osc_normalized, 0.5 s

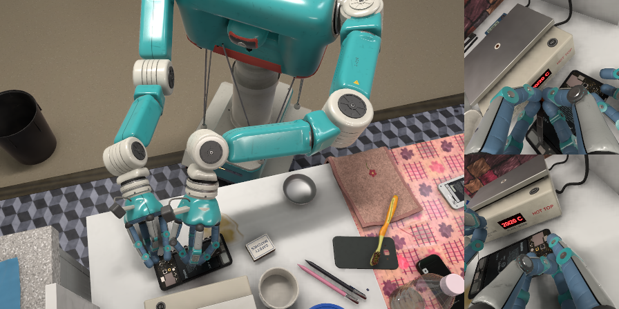R 767 58 784, 68 63 -37, -3 -47 -88, 0, tips 0 15 110, 18 0 131, 0 17 128, -18 0 131. L 756 137 832, 77 17 -62, 38 -89 23, 8, tips 0 10 121, 9 0 120, 0 -11 122, -11 0 122. Camera 914 276 1579, -46 -18 -87, -38 93 1

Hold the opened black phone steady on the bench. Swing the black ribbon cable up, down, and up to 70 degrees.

[0.000, 0.000, 0.000, 0.000, 0.000, 0.000, 1.00, 0.000, 0.000, 0.000, 0.000, 0.000, 0.000, 0.000, -0.003, 0.001, 0.000, 0.000, 0.000, -0.197, 0.119, 0.122, -0.285, -0.204, 0.229, 0.94, 0.000, 0.000, 0.000, 0.000, 0.000, 0.000, 0.000, 0.000, 0.000, 0.000, 0.000, 0.000]
